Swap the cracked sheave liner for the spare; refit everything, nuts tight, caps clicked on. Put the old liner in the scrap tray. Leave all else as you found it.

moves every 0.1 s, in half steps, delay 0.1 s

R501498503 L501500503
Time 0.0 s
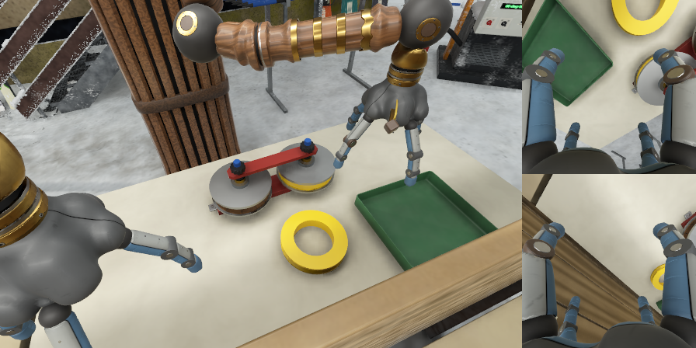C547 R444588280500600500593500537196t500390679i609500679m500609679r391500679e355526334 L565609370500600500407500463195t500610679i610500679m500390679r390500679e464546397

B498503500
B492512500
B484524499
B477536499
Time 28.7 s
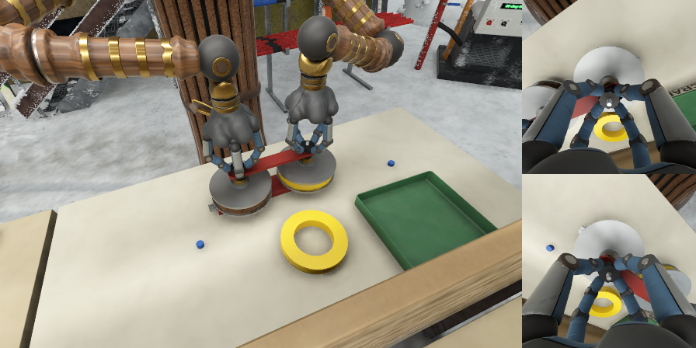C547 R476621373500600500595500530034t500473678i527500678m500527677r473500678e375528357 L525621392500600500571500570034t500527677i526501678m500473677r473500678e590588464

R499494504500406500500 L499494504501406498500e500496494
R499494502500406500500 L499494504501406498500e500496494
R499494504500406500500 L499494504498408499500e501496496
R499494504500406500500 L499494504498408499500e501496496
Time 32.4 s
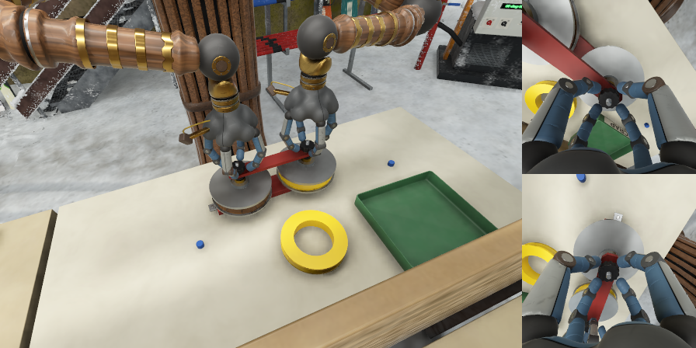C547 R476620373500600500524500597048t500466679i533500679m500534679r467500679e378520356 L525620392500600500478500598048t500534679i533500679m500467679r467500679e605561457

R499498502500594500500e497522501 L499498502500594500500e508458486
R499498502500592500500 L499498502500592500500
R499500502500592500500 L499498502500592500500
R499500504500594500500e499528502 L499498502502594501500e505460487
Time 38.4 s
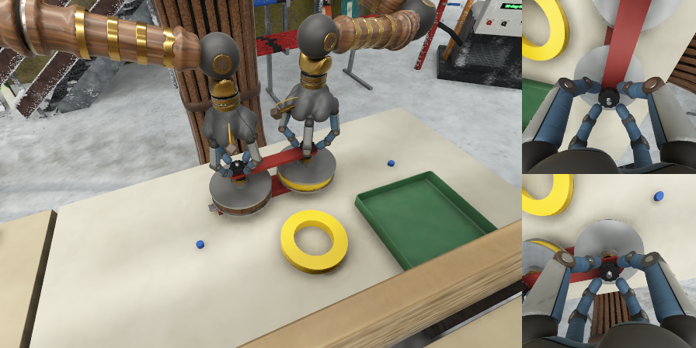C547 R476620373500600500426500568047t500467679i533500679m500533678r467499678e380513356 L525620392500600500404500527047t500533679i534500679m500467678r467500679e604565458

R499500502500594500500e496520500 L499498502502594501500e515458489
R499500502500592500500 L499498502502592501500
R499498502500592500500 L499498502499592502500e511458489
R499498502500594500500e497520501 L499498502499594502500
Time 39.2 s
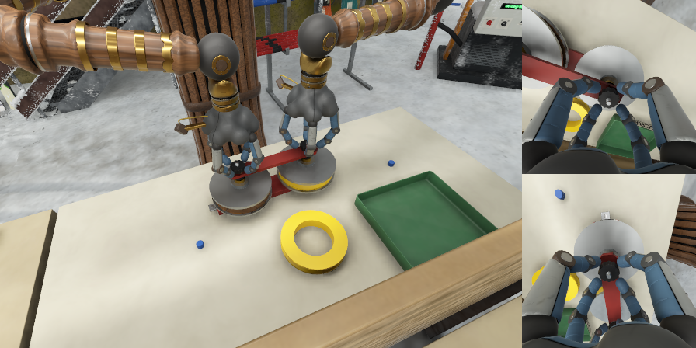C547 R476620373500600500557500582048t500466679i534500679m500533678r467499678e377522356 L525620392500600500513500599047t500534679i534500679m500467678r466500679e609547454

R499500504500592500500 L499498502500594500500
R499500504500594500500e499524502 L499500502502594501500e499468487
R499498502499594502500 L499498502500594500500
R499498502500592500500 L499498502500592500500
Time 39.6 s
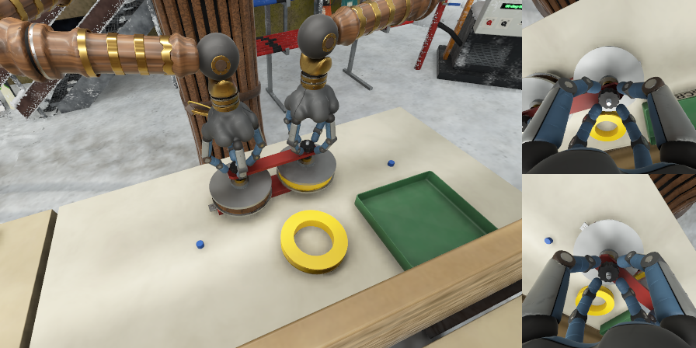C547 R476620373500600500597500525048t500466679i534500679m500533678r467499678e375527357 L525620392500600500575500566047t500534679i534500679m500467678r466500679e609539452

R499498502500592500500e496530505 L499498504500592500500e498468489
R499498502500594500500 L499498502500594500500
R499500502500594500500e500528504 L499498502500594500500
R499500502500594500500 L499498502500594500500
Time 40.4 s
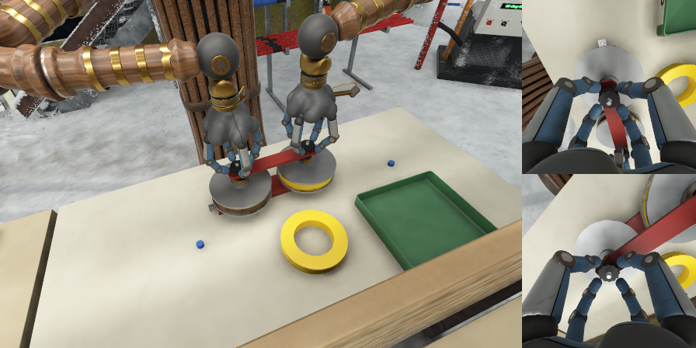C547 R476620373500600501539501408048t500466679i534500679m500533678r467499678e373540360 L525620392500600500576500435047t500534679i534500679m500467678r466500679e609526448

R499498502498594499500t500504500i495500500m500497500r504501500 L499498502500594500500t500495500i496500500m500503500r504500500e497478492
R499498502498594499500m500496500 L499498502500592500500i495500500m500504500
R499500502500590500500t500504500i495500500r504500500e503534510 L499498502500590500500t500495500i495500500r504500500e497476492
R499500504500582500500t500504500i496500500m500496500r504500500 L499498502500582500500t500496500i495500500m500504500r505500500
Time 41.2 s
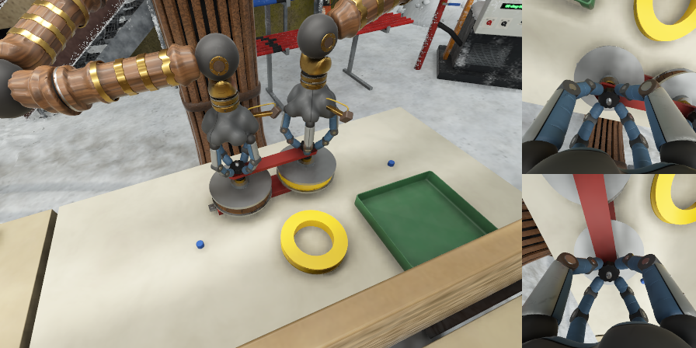C547 R476620373500600500448501415037t500472678i528500679m500528678r472500678e372553363 L525620392500600500492500400037t500528679i528501679m500472678r472500678e608518446

R499496504498410499500i484499492r516500492e507460488 L499498502500410500500t500489495i485499493m499513494r514500494
R499496502500406500500 L499496502500406500500i485499492m499514493r514500493
R499496502500406500500t500508496e504464489 L499496504500406500500e499522504
R499496502500406500500m501486493 L499496504500406500500t500489495
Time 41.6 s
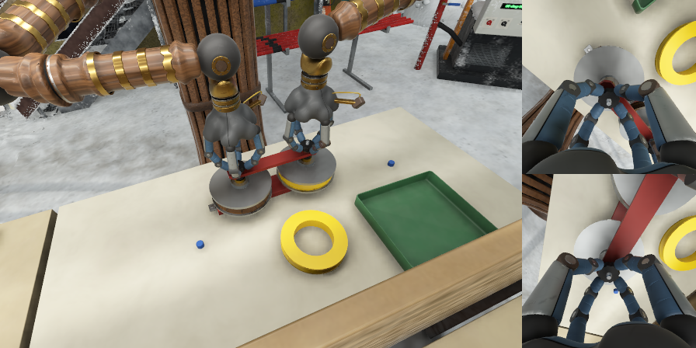C547 R476620373500600500504500400035t500473677i527501678m500527677r473500678e373545361 L525620392500600500548500412035t500527678i527500678m500473677r473500678e609523447

R499496502500406500500t500509496i485499493e505466491 L499496502501406498500
R499496502500406500500 L499496502501406498500
R499496502500406500500e507468492 L499496504498406499500
R499496504500406500500 L499496504498406499500e502528507
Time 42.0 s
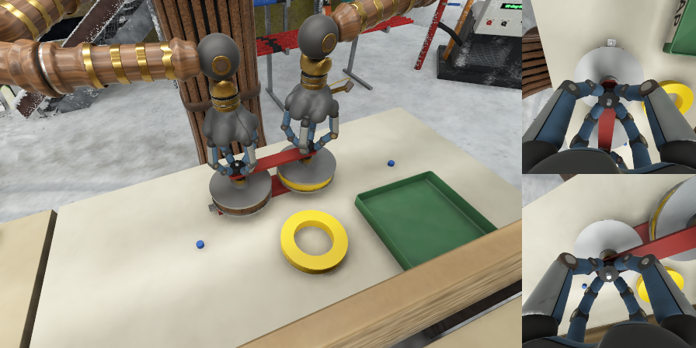C547 R476620373500600500575500433035t500473678i527500678m500527677r473500678e374537359 L525620392500600500597500474034t500526678i527500678m500473677r473500678e609528449

R499496504500406500500 L499496502500406500500
R499496502500406500500e508470495 L499496502500406500500e499526504
R499496502500406500500 L499496502500406500500
R499496502500408500500 L499496502500406500500
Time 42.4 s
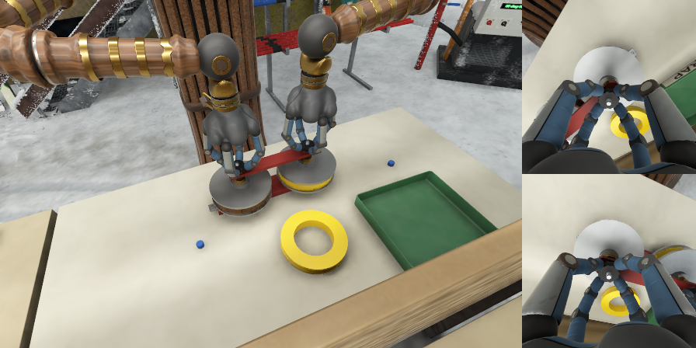C547 R476620373500600500600500499035t500473678i527500678m500527677r473500678e375530357 L525620392500600500590500544034t500526678i527500678m500473677r473500678e610534451

R499496502500408500500e508472495 L499496502500406500500i485500493m501514493r514501493e496532505
R499496502500406500500 L499496502500408500500
R499496502500406500500 L499496502500408500500e494530504
R499496502500406500500 L499496502500406500500
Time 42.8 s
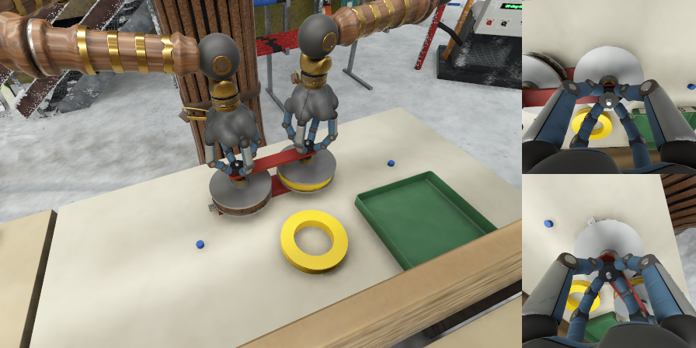C547 R476620373500600500576500564035t500473678i527500678m500527677r473500678e376525357 L525620392500600500539500592034t500526678i527500678m501473677r473500677e609542452

R499496504500406500500e510476497 L499498502500406500500e493532506
R499496502500406500500 L499496502500406500500
R499496502500406500500e508476497 L499496502500406500500
R499496502500406500500 L499496502498406499500
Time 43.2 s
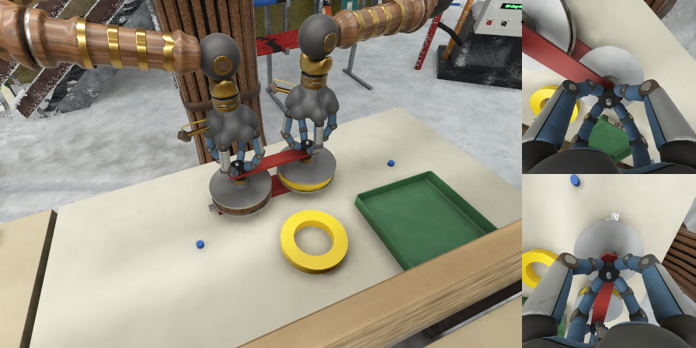C547 R476620373499600500524500597035t500473678i527500678m500527677r473500677e378520356 L525620392500600500478500597034t500527678i527500678m501473677r473500677e608549454

R499496502500406500500 L499496502499406497500e490536505
R499496502501406498500e504482500 L499498502501406498500
R499496502501408498500 L499498502500406500500
R499496502500408500500e507482498 L499496502500408500500e486540509
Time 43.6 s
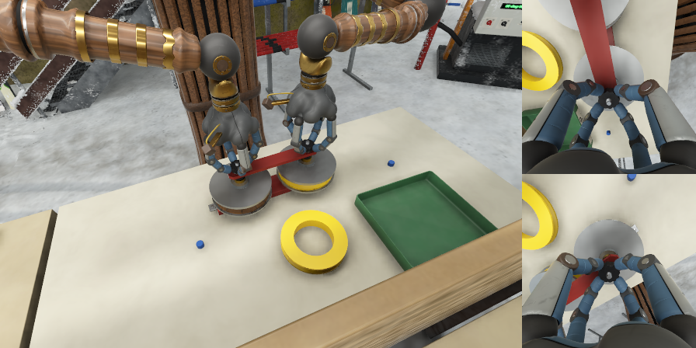C547 R476620373500600500447500585035t500473678i527500678m500527677r473500678e379515356 L525620392500600501414500551034t500527678i527500678m501473677r473500677e606558456

R499496502500406500500t500508496i486499494m500488495r513501494 L499498502498408499500t500490495i486500493m500512494r512501494
R499496502500412500500t500504498i494499497m500494497r506500497e507484498 L499498502499414497500t500495498i494500498m500506498r506500498e483538506
R499496502500424500500t500499500i501500500m500501500r499500500 L499496502501424498500t500501500i501500500m500499500r499500500
R499496502500450500500t500499500 L499498502500450500500m500499500e490520503
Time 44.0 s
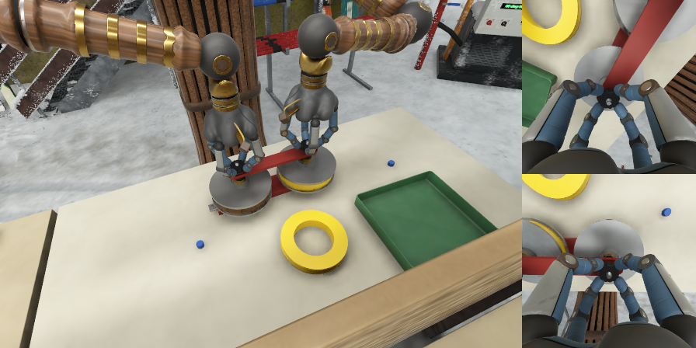C547 R476620373500600500405500533036t500472678i527500678m500527678r472500678e381511356 L525620392500600500401500487035t500527679i527501678m501472678r472500678e602567459

Rt500498500i502500500m500501500r499500500 L499498502500480500500t500502500i502500500m500498500r498500500
R499498504t500498500i502500500m500502500r498500500 Lt500502500i502500500m500498500r498500500
Rt500498500 Lt500503500i503500500m500497500r497500500
hold
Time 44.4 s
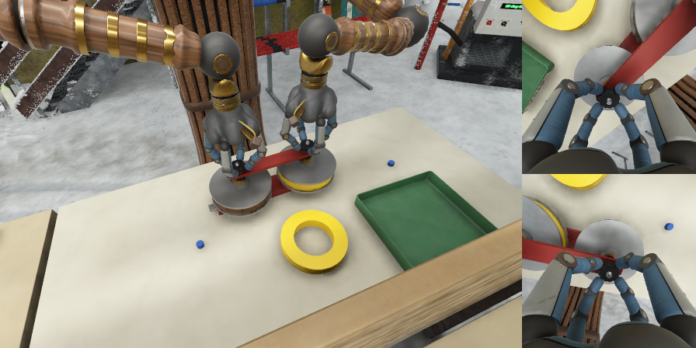C547 R476620373500600500402500518040t500470678i530500679m500530678r471500678e381510355 L525620392500600501404500471040t500530679i530501678m501470678r470500678e601570459

R499498502500506500500i502500500 L499498504498508499500t500503500i502499500
R499498502500532500500t500498500i503500500m500502500r498500500 L499498504498532499500i502499501m499499501r498500501
R499500502500560500500e498510499 L499498502500560500500m499499501
R499500502498580499500t500498501m500502501r498500501 L499500502500580500500t500501500i502500500m499499501
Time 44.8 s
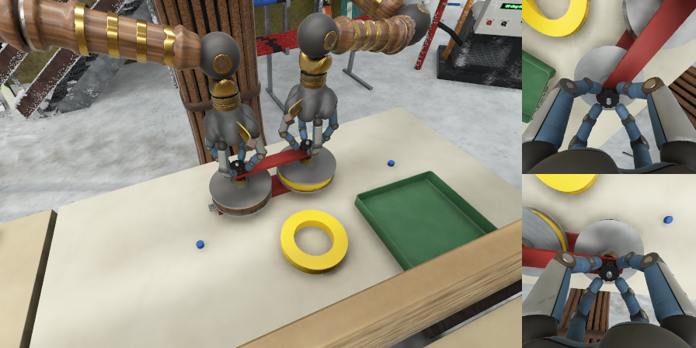C547 R476620373500600500406500534044t500468678i532500679m500531678r469500678e381511356 L525620392500600500401500488046t500533679i532500679m500468678r468500678e602569459

R499498502498590499500m500502501r498500501e496516500 L499500502500588500500m500499500e518454488
R499498502500592500500 L499498502502592501500m500499500
R499498502500592500500e494518500 L499496502502594501500
R499500502500594500500 L499498502499594502500
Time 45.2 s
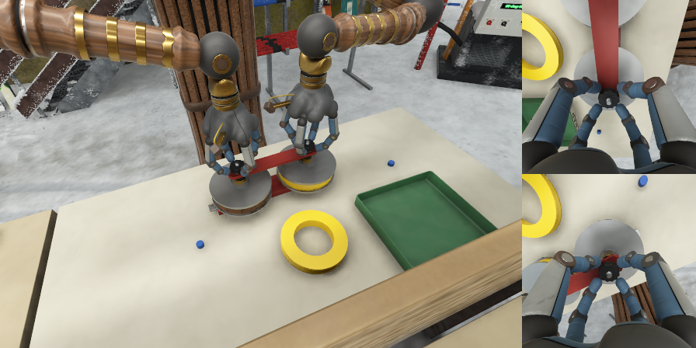C547 R476620373500600500448500586047t500467679i533500679m500533679r467500679e379514356 L525620392500600500415500553048t500534679i534500679m500467679r467500679e605559456

R499500502500594500500e496522500 L499498502499594502500e511458489
R499498504500594500500 L499498502500592500500
R499498504500594500500e497520501 L499498502500592500500r499500500
R499500502500592500500 L499498502500594500500e506464490
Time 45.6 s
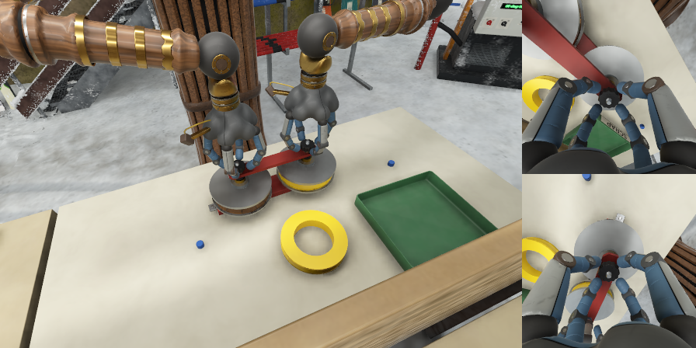C547 R476620373500600500509500600047t500467679i533500679m500533679r467500679e378518356 L525620392500600500462500593048t500534679i534500679m500466679r467500679e608550454

R500498500500592500500 L499498502500594500500
R499498502500594500500 L499498502500594500500
R499500504500594500500 L499500502502592501500e501466487
R499498502500594500500 L499498502502592501500
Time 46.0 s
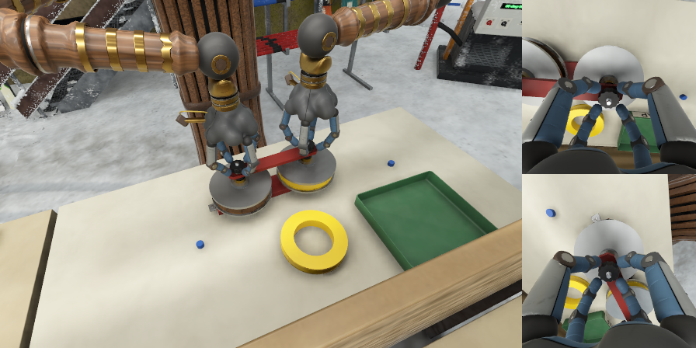C547 R476620373500600500578500563047t500467679i533500679m500533679r467500679e376523357 L525620392500600500541500591048t500534679i534500679m500466679r466500679e609543453

R499498502500592500500e501522503 L501498503500594500500
R499500502499592502500 L499498502500594500500
R499498502500594500500 L499498502500592500500e500468489
R499500502500594500500 L499498502500592500500
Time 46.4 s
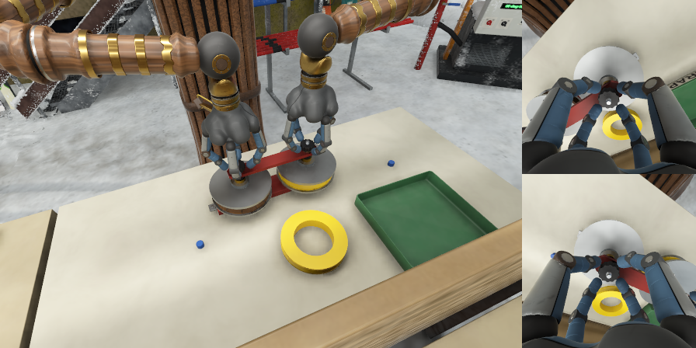C547 R476620373500600500600500506047t500467679i533500679m500533679r467500679e375528357 L525620392500600500587500550048t500534679i534500679m500466679r466500679e610535451

R499498502500594500500e499526504 L499498502500594500500
R499498502500594500500 L499498502500594500500
R499498502500592500500 L499498504500594500500e497472490
R499500504500592500500 L499498504500594500500
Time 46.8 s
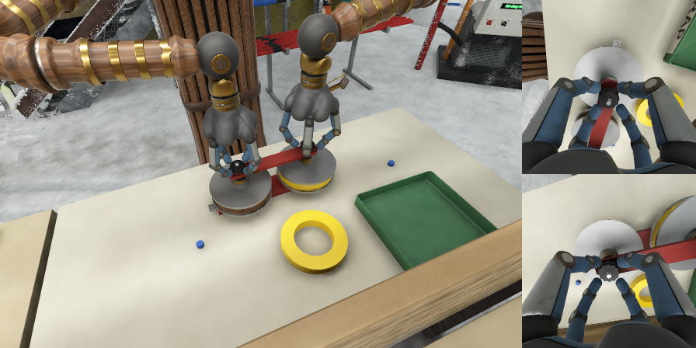C547 R476620373500600500573500432047t500467679i533500679m500533679r467500679e374535358 L525620392500600500596500473048t500534679i534500679m500466679r466500679e609529449

R499500502498594499500e500530506 L499498502499592502500
R499500504500594500500 L500498500500592500500
R499498502500592500500t500502500i498500500m500498500r502500500 L499498502500594500500t500497500i498500500m500502500r502500500e494474489
R499498502500592500500t500505500i496500500m500495500r505500500 L499500502500594500500t500495500i496500500m500504500r505500500
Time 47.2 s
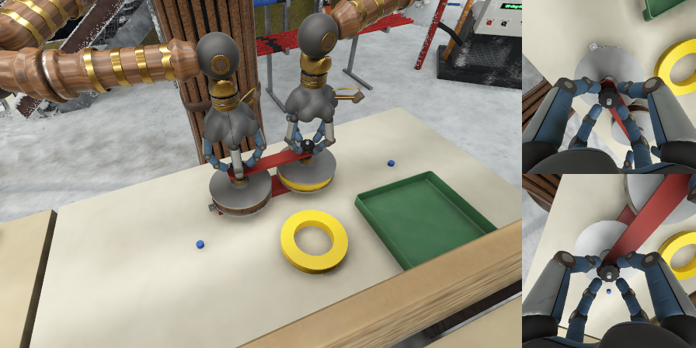C547 R476620373500600500511500401047t500467679i533500679m500533679r467500679e373542360 L525620392500600500555500416048t500534679i534500679m500466679r466500679e609523447

R499500502500594500500t500505500e503536510 L499498502500592500500t500495500m500504500
R499500502500586500500t500505500i495500500m500495500r505500500 L499498504500586500500t500495500i496500500m500505500r505500500
R499498502498574499500t500501499i499500499m500499499r502500499 L499498502500574500500i496500500m500505500r504500500e498484495
R499498504498528499500t500505498i493500497m500493497r507500497 L499498502500528500500t500498499i498500499m500502499r503500499
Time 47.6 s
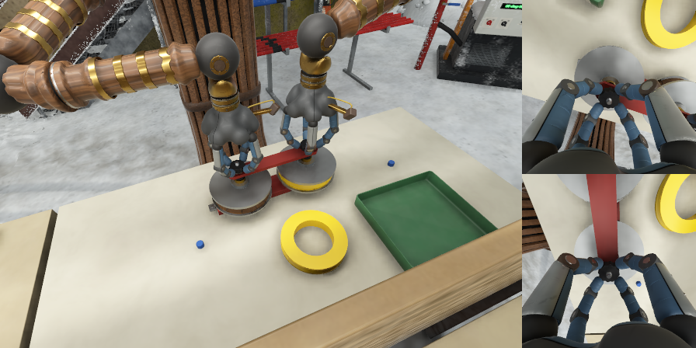C547 R476620373500600501447501415038t500471679i529500679m500529679r471500679e372550362 L525620392500600500490500400039t500529679i530500679m500471679r471500679e608518446

R499498502499470502500t500510495i488500494m500487493r514500493 L499498502500470500500t500493496i492500496m500508496r510500495
R501498503499430502500t500511495i485500493m500484493r515500493e508470486 L501500503499432502500t500490494i487500493m500514492r515500492e502518505
R501498503500414500500t500511494i484499492m501484492r516501492 L501498503499414502500t500489494i486499493m499515492r515500492
R499496502500408500500t500511495i485498493e502462488 L501496503500406500500t500489495i485499493m499515492r516500492
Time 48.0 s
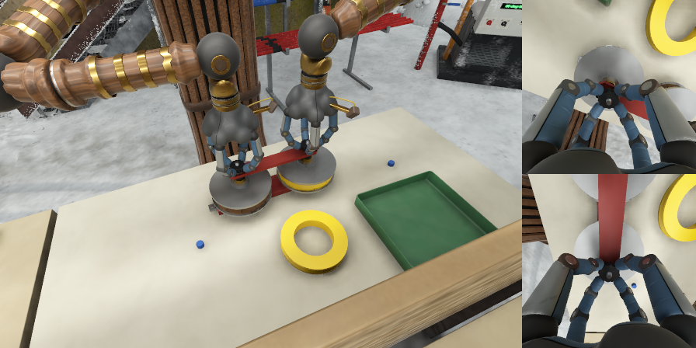C547 R476620373500600500470500404035t500473678i527502678m499527678r473499678e373549362 L525620392500600500516500401036t500527678i528501677m500472678r472500678e608519446

R499496502500406500500 L499496502501406498500t500489495
R499496502500406500500e506462490 L499496504501406498500
R499496502500406500500 L499496504498406499500
R499498502500406500500e505468491 L499496504498406499500e500522504
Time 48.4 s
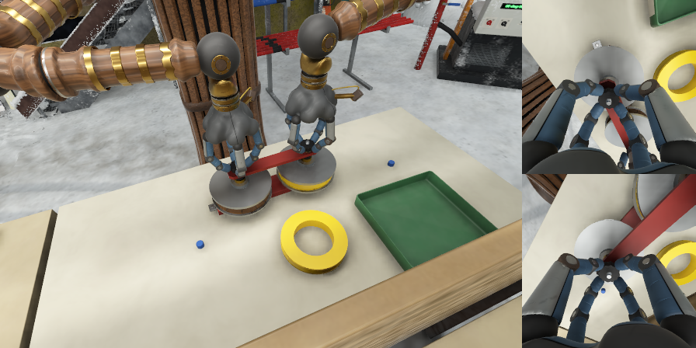C547 R476620373500600500540500408035t500473678i527501678m499527678r473500678e373541360 L525620392500600500577500436035t500527678i527500677m500472678r473500678e609524448

R501496503500406500500 L499496502500406500500
R501496503500406500500e507470494 L499496502500406500500e499526502
R499498502500406500500 L499496502500406500500
R499498504500406500500e507470494 L499496502500406500500e499526504
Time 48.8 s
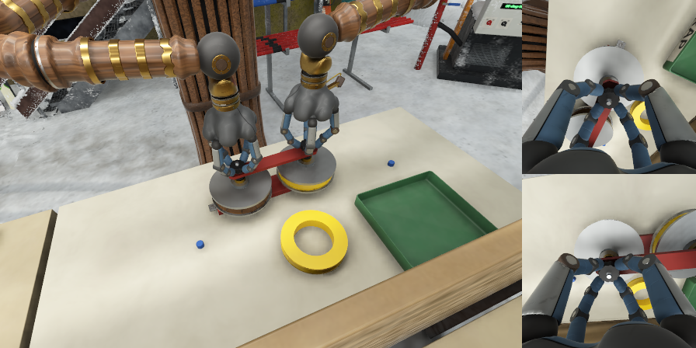C547 R476620373500600500590500457034t500473678i527501678m499527678r473499678e374534358 L525620392500600500600500503035t500527678i527500677m500472678r473500678e610530449

R499496504500406500500 L499496502500406500500
R499496502500408500500 L499496502500408500500
R499496502500408500500e508474495 L499496502500408500500e499530508
R499498504500406500500i485497493m502484493 L499496502500406500500
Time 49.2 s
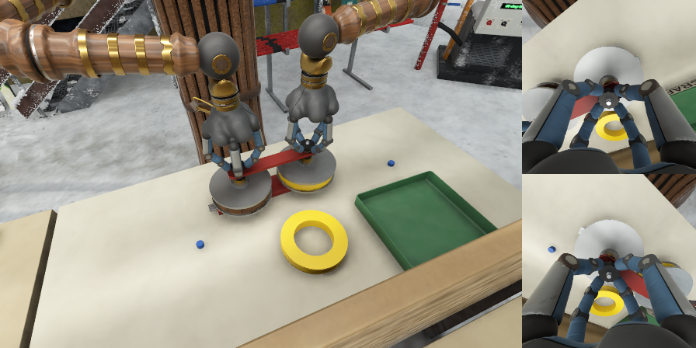C547 R476620373500600500596500527034t500473678i527501678m499527678r473500678e375528357 L525620392500600500574500567035t500527678i527500678m500472678r473500678e610537451

R499498504500406500500 L499496502500406500500e496528505
R499496504500406500500 L499496502498406499500
R499498504500406500500e508476497 L499496502499406497500
R499498502500406500500 L499496502500406500500
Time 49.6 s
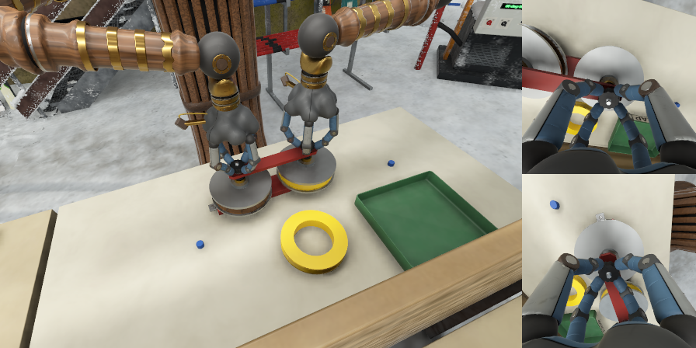C547 R476620373500600500562500578034t500473678i527501678m499527678r473499678e377522356 L525620392500600500520500598035t500527678i528500678m500472678r473500678e609543453

R499496502500406500500e510478497 L499496502500406500500e495534509
R499496502500406500500 L499496502500406500500
R499498502500406500500e507482498 L499496502500406500500
R499498502500406500500 L499496502498406499500
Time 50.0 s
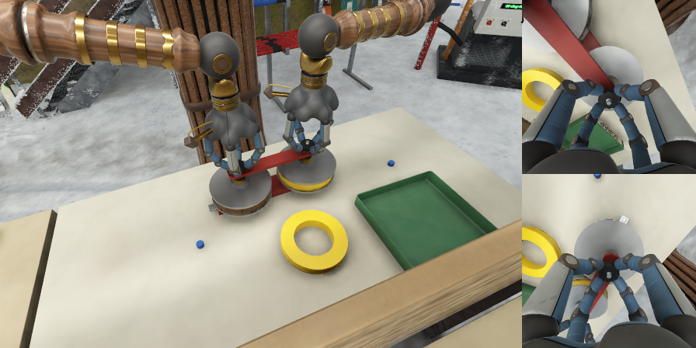C547 R476620373500600500487500599034t500473678i527501678m500527678r473499678e378517356 L525620392499600500443499582035t500527678i527500678m500472678r473500678e608551455

R499498502500408500500e509482499 L499496502499408497500e488536504
R499496502500408500500 L499496502501408498500
R499498502500406500500e509484499 L499496502500406500500e485540505
R499498502500410500500t500507497i491498496m502491496r509501496 L499496502500410500500t500494497i492499496m500509496r510500495
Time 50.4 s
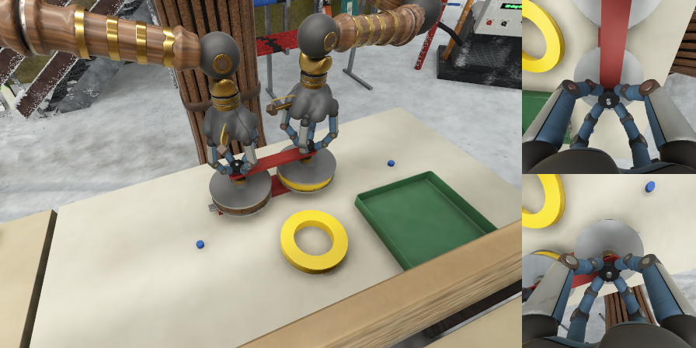C547 R476619373500600500432500573034t500473678i527501678m500527678r473500678e380513356 L525620392500600500406500534035t500527678i527500678m500472678r473500678e605560457

R499496502500420500500t500501499i498500499m500498499r502500499e506486500 L501496503500420500500t500499499i499500499m500502499r502500499e484534507
R499498502500438500500t500499500i501500500m500501500r499500500 L499496502499438497500t500501500i501500500m500499500r499500500
R499498502500468500500t500498500i501500500m500501500r499500500 L499498504499468497500t500501500i501500500m500498500r499500500
Rt500498500i502499500m500502500r498500500 Lt500501500i502499500m500498500r498500500
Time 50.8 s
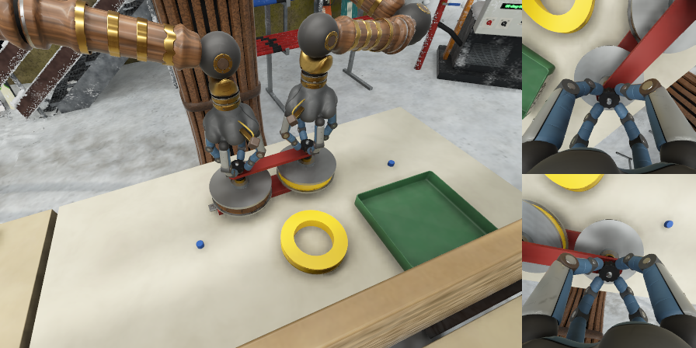C547 R476619373499600500402499519038t500472679i529501678m499529679r472499678e381510355 L525619392500600500404500473039t500529679i529501678m500471678r471500679e602568459

Rt500497500i502499500m500502500r497500500 L499498502500500500500t500502500i502499500m500498500r498500500
Rt500497500i503500500m500503500r497500500 Lt500503500i503499500m500498500r497500500
Ri502500500r497500500 Li502500500m500499500
R499498502500520500500t500498500i502500500m501503500 L499498502500522500500t500502500m500499500r498500500
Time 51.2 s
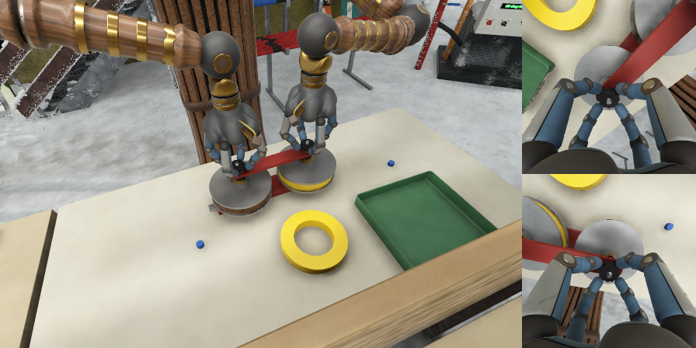C547 R476619373499600500402499518043t500468679i531500678m499531679r469499678e381510355 L525619392500600500404500471043t500532679i532500678m500469678r469500679e602569459

R499498502500550500500r498501500e497510501 L499498502500550500500m500498501r498500500e512472492
R499500502500572500500 L499498502500572500500t500501500i501500501
R499500504498586499500t500499500e494518500 L499498502500586500500
R499498504498592499500i501500500 L499498502500592500500
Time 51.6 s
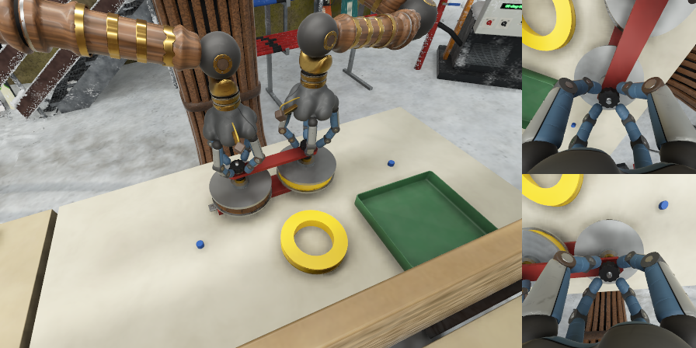C547 R476619373500600500413499549047t500467679i533500678m500533679r467500678e381511356 L525619392500600500400500504046t500533679i533500678m500467679r467500679e604564458

R499498502500592500500e496516500 L499498504500592500500e513456488
R499500502500592500500 L499498502501592503500
R499498502500594500500 L500498500502594501500e511458489
R499498502500596500500 L499500502500596500500
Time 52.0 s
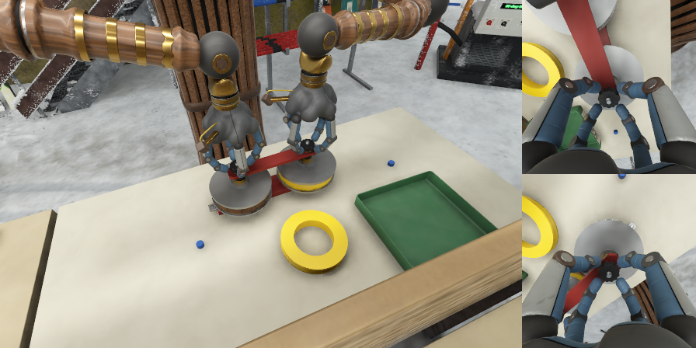C547 R476619373500600500474500597048t500466679i534500678m500533679r467500678e379515356 L525619392500600500433500574047t500533679i533500679m500467679r467500679e607555456

R499498502500596500500e497520501 L499498502500598500500e510460491
R499500504500596500500 L499498504500598500500
R499498502500598500500e497522501 L499498502500596500500e504464489
R499500502500598500500 L499498502502596501500
